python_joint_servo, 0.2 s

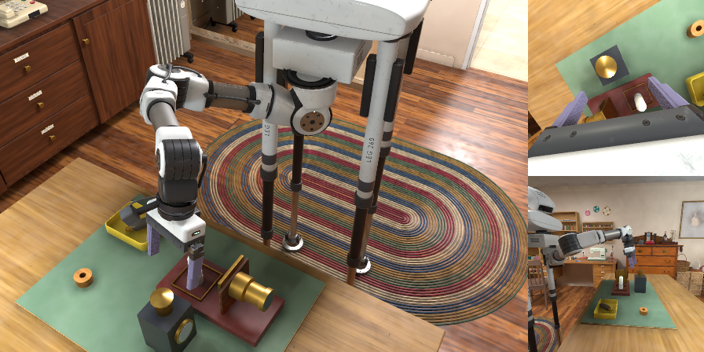R joints 58 107 -76 97 -82 91 63, 787 -68 199, 26 -4 -97, -36 -93 -6, 108. Torso joints 559. Base. Camera 1250 322 946, -68 -30 -67, -40 92 0
arm.servo_j([1.017, 1.876, -1.332, 1.692, -1.440, 1.592, 1.094])
arm.gripper.move(0.108)
torso.move(0.559)
base.move(0.000, 0.000, 0.000)

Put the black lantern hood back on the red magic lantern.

arm.servo_j([1.003, 1.864, -1.342, 1.689, -1.498, 1.551, 0.900])
